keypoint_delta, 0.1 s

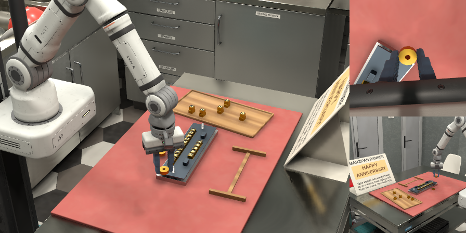R -51 1021 1349, 0 100 -1, -96 -1 -29, 28. Base. Camera 1982, -1 53 85, 100 2 0

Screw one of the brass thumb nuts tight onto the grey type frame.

R518500534484500511517501489 B500500500
